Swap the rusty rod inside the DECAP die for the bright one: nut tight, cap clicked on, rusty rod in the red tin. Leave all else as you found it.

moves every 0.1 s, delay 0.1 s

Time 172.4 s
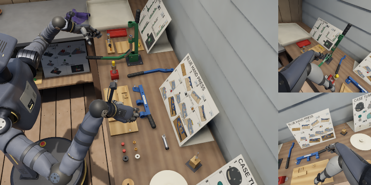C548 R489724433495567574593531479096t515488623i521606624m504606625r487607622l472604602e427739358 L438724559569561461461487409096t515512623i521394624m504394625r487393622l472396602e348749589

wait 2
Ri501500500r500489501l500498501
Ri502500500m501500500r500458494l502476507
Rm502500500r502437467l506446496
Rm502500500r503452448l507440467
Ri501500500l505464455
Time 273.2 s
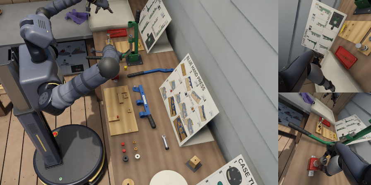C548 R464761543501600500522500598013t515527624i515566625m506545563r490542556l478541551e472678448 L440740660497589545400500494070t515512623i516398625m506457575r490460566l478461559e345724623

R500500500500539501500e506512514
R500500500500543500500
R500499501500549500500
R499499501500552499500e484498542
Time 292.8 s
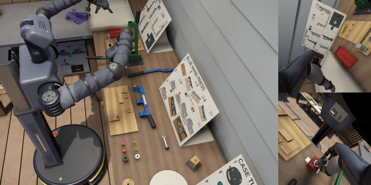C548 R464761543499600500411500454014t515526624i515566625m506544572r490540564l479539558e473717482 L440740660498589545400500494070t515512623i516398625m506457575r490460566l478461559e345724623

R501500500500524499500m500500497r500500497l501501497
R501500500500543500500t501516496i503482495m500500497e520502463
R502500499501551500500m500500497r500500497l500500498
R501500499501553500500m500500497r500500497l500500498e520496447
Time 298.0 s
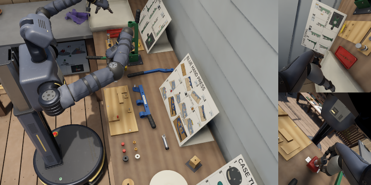C548 R464762543500600500411500454014t515527624i515569625m507544574r490540566l479539559e473716482 L440741660497589545400500494070t515512623i516398625m506457575r490460566l478461559e344724623

R500500500500502500500t501508498i501490498m500500497r500500497
R500500500500520500500t501510498i501489498m500500497r500500497l501501497
R500500499500540500500i502489497m500500497e519501466
R501500499501550500500t501513497i501489497m500500497r500500497l500500498e522496452
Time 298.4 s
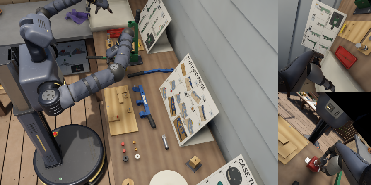C548 R464762544500600499404500473013t515527624i515567625m507544569r490540561l479540555e474716480 L440741660498590544400500494070t515512623i516398625m506457575r490460566l478461559e344724623

R501500499501552500500t502515496i502487496m500500497r500501497l500500498
R500500499500553500500t503517496i502484496m500500497l500500498e516492449
R500500500500553500500t504518495i503482495m500500497r500501498l500501498
R500500500501552500500t504520494i502481494e505477456
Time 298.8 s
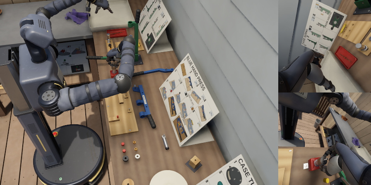C548 R464762543501600499413501549012t514528624i516567625m507544565r490541558l479540553e483714459 L440740660497589545400500494070t515512623i516398625m506457575r490460566l478461559e345724623

R500500500501550500500m500501498r499501498l500501499
R500500500501546500500l500501499e493459475
R500500500501540500500i503481494r500501499
R500500500501536500500e479445500
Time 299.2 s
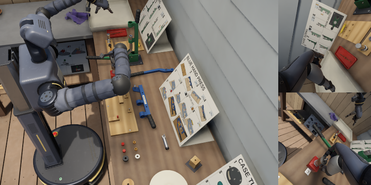C548 R464762543500600499466501594013t514528624i515566625m507545563r490542556l478541551e483701445 L440740660497589545400500494070t515512623i516398625m506457575r490460566l478461559e345724623

R500500500501533500500
R499499501500529500500e462440522
R499499501500527500500
R500500500500528500500e456456529
